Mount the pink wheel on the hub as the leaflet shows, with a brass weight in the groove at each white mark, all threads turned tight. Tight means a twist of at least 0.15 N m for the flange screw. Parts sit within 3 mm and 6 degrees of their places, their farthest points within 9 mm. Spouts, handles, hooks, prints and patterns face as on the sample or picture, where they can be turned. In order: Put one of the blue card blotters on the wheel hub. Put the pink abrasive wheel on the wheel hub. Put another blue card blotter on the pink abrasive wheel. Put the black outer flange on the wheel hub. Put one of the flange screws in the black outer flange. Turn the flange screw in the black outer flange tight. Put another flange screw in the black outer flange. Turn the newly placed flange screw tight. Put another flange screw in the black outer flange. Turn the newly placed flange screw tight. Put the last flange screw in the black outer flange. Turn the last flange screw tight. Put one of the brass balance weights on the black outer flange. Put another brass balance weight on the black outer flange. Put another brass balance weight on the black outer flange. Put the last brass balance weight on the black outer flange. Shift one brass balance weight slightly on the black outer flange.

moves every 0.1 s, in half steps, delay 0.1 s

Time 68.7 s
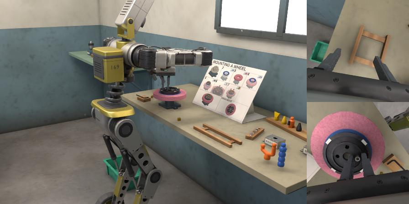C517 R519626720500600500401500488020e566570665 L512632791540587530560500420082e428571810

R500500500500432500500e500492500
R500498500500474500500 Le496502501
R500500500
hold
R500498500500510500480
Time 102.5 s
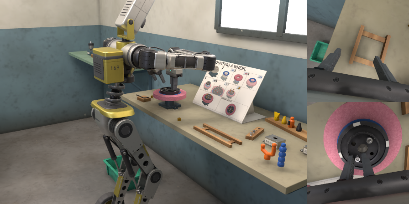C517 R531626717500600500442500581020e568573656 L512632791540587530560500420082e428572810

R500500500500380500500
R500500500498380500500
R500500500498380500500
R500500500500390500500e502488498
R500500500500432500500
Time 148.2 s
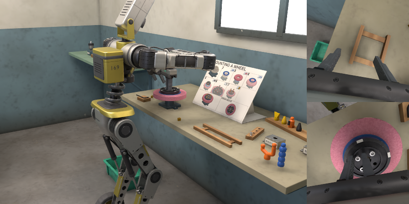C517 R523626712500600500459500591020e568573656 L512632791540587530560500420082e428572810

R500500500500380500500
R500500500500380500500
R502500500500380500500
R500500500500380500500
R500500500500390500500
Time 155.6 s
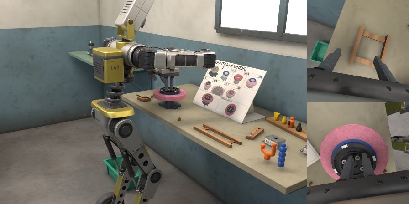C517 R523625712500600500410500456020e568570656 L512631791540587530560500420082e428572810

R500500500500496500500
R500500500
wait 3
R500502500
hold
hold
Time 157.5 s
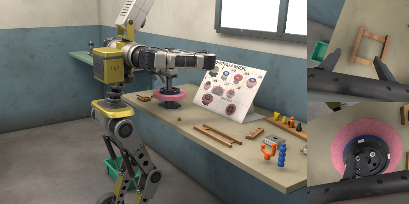C517 R523626712500600499464501593010e568572656 L512632791540587530560500420082e428572810

R502500500502618500500
R502500500500620500500
R502500500500620500500
R500500500500620500500
R500500498500620500500
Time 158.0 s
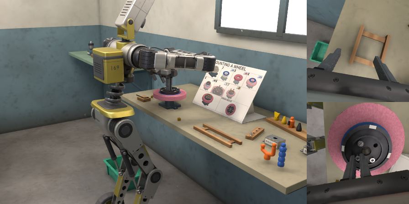C517 R524626713500600500568500573010e568575656 L512631791540587530560500420082e428572810

R500500498500620500500
R500500498500618500500e500498500
R500500498500618500500
R500500498500620500500
R500500498500620500500
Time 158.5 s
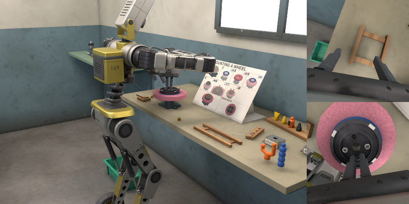C517 R524626713500600500598500482010e568576656 L512632791540587530560500420082e428572810

R500500498500620500500
R498500498500618500500
R498500498500618500500
R498500498500620500500
R498500500500620500500
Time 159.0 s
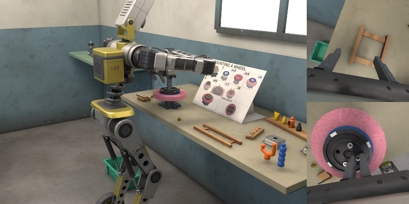C517 R524626712501600500515500401010e567579656 L512632791540587530560500420082e428572810

R498500500500610502500
R498500500500570502500
hold
R498500500500504500500
hold
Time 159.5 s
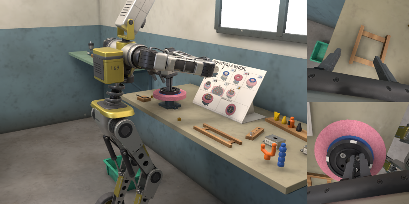C517 R524626712500600500443500418010e567581656 L512632791540587530560500420082e428572810

hold
R498500500500450500510
R498500500500402500500
R500500500500384500500
R500500500500384500500
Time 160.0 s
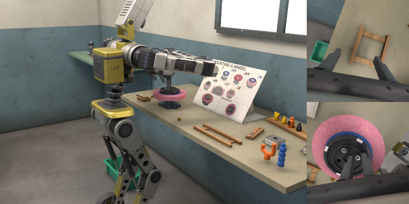C517 R523626712500600500475500403020e567580656 L512632791540587530560500420082e428572810

R500500500500384500500
R500500500500382500500
R502500500500382500500
R502500500500384500500e502482500
R500500500500384500500
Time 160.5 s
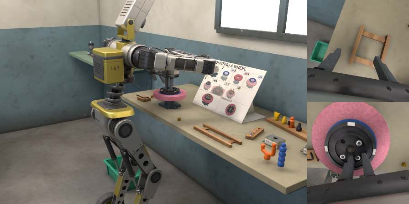C517 R524626712500600500581500442020e568578656 L512632791540587530560500420082e428572810

R500500500498384500500
R500500500498384500500
R500500500500384500500
R500500500500384500500
R500500500500384500500
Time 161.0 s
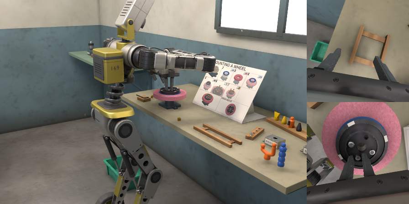C517 R524626712500600500589500545020e568575656 L512631791540587530560500420082e428572810

R500500500500382500500
R500500500500382500500
R500500500500384500500
R500500500500384500500
R500500500498384500500
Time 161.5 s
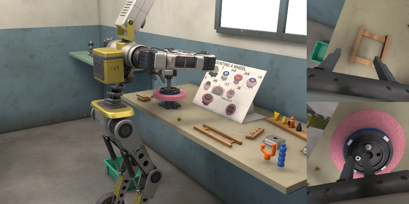C517 R524626712501600500512500599020e568574656 L512631791540587530560500420082e428572810

R500500500498384500500
R500500500500384500500
R500500500500392500500e502488498
R500500500500432500500
R500500502500474500500
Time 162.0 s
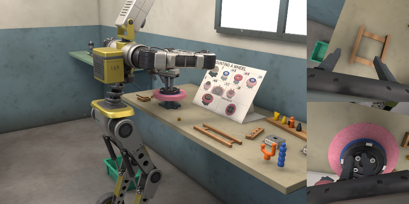C517 R524626712500600500419500558020e568572656 L512631791540587530560500420082e428572810

hold
R500500500
R500500498500510500480
R500500500500550500500
R500500500500594500500
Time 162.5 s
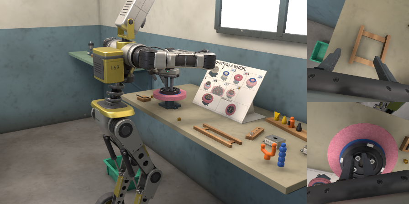C517 R524626712500600500416500555012e568571656 L512632791540587530560500420082e428572810

R500500500500614500500
R500500500500618500500
R500500500500618500500
R500500500500618500500
R500500500500618500500
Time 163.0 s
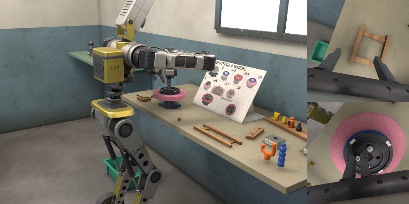C517 R524626712500600500507500600012e568573656 L512632791540587530560500420082e428572810

R500500500500618500500e502500498
R500500498500618500500
R500498498500618500500
R500498498500618498500
R500498498500618498500
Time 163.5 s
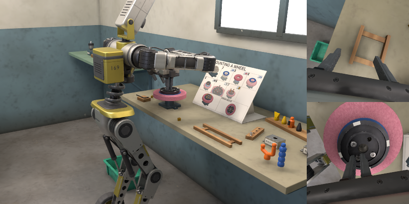C517 R524626713500600500592500538012e568575656 L512632791540587530560500420082e428572810

R500498498500618500500
R500500500502610500500
R500500500500570500500
R500500500500528500500
hold
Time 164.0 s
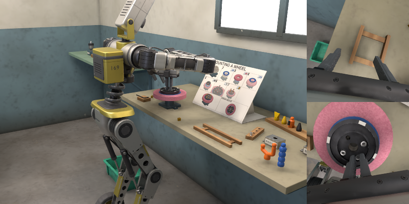C517 R524626712500600500590500456011e568577656 L512631791540587530560500420082e428572810

hold
R500500500500544500500
R500500500500586500500
R500500500500602500500
R500500500500596500500
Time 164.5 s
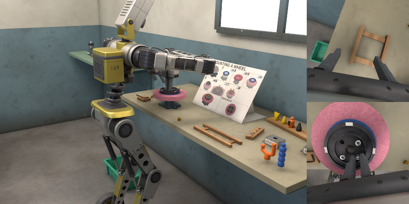C517 R523626712500600500564500423012e568578656 L512632791540587530560500420082e428572810

R502500500500560498500
R502500500500522500500
hold
hold
R500500500500498498510
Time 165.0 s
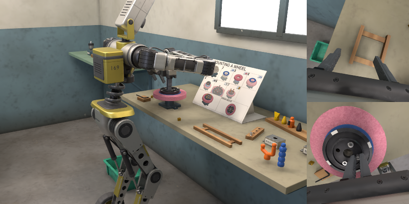C517 R523626712500600500532500405011e567579656 L512632791540587530560500420082e428572810

R500500500500498498509
hold
hold
R500496500
R500492500
R505486493
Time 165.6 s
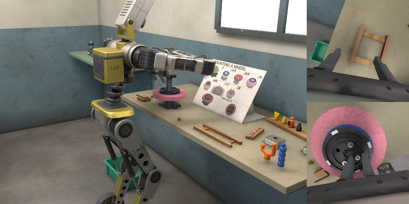C517 R524626712501600500532500405020e567579656 L512632791540587530560500420082e428572810

R515484481500498500500
R531486463
R547494440500496500500
R563504423500492500500e504492386
R571510412500492500500e493488367
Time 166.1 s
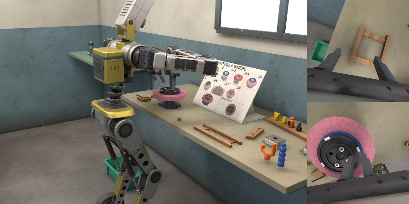C517 R528622706501600500534500406020e569577645 L512632791540587530560500420082e428572810

R575512407500492500500
R575514407498492500500
R574516405498492500500
R574516405500492500500
R576514405500492500500
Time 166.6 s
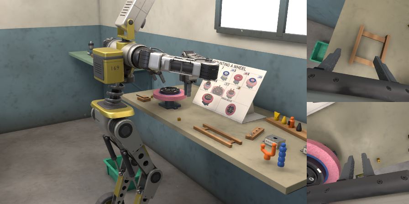C517 R550626680500600500541500409020e562574608 L512632791540587530560500420082e428572810

R577514407500492500500
R577514407500492498500
R577514407498490498500
R577514407498490500500
R575514407500492500500
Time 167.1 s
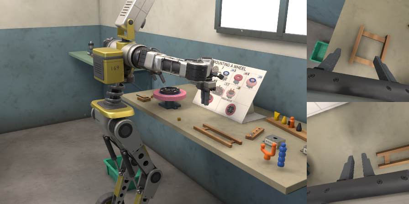C517 R570630654500600500548500412020e545570586 L512631791540587530560500420082e428572810

R574514405500492498500
R574514405500492498500
R577514407500492500500
R577514407500490500500
R575514407500490498500
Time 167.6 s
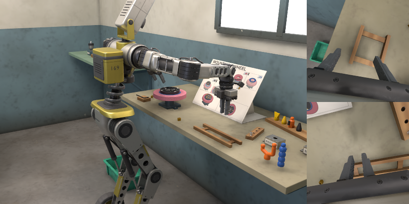C517 R591634628500600500554500416020e538568580 L512631791540587530560500420082e428572810

R575514407498492498500
R570514414498492498500
R562516428500492500500
R548516444500494500500
R531514465
